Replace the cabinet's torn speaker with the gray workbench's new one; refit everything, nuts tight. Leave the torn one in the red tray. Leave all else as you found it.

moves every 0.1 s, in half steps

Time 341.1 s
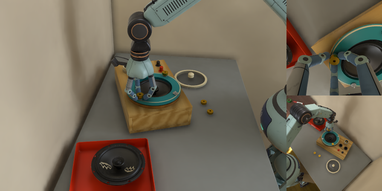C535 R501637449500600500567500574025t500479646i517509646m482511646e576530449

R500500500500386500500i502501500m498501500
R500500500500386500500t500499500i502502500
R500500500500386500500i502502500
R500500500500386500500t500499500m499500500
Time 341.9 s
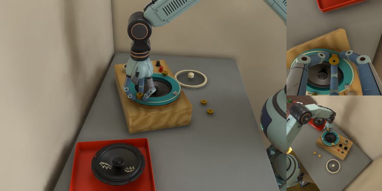C535 R501637449500600500416500554030t500477646i520511646m480512646e576530449

R500500500500386500500
R500500500500386500500
R500500500500384500500
R500500500500386498500
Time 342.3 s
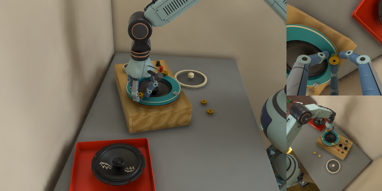C535 R501637449500600500404500470031t500476647i520511646m480512646e576530449

R500500500500384498500
R500500500500384500500
R500500500500384500500
R500500500500386500500
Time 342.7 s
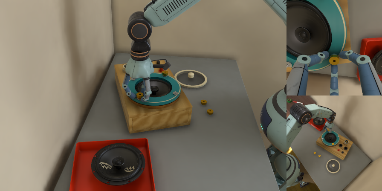C535 R501637449500600500462500407031t500476647i520511646m480512646e576530449

R500500500500386500500
R500500500500388500500
R500500500500384500500
R500500500500392500500
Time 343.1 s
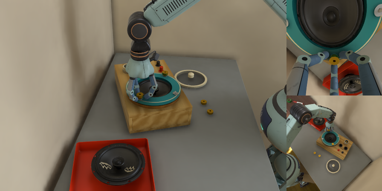C535 R501637449500600500547500412031t500476647i520511646m480512646e576531449

R500500500500434500500
hold
hold
hold
Rt500506500i496498500m504498500
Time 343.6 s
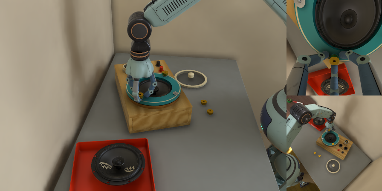C535 R501637449500600500570500429031t500476647i520511646m480512646e576531449

R500500500500502500500
R500500500500508500500t500506500i496498500m504498500
R500500500500518500500t500506500i496498500m504497500
R500500500500556500500t500501499i496498500m500499500
